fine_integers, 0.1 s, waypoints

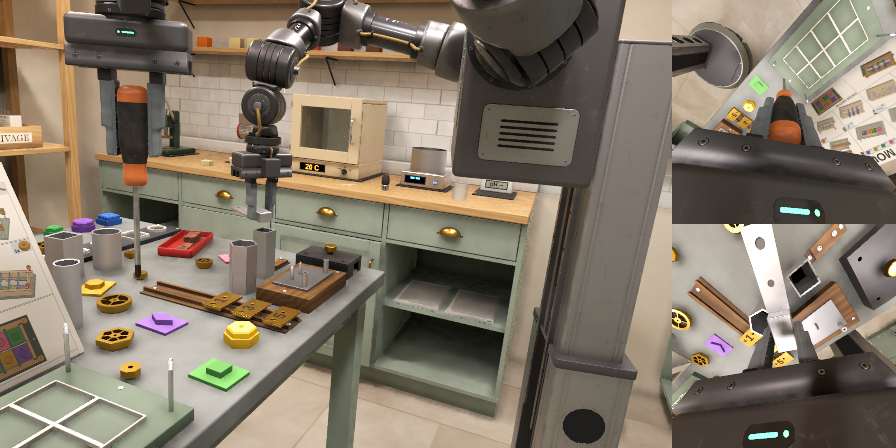R 490 -60 158, 0 0 -100, -66 -75 0, 28. L 461 400 329, 0 0 -100, 93 37 0, 29. Base. Camera 149 869 388, 19 -95 -24, -97 -21 7
48976,-6041,15768,-29376,11022,-19,2756,46056,39977,32863,-17657,-25941,-21,2885,0,0,0

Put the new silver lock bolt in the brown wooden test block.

47403,-7130,15701,-30893,5968,-25,0,46003,40030,32833,-17771,-25855,3,21,-5,0,1
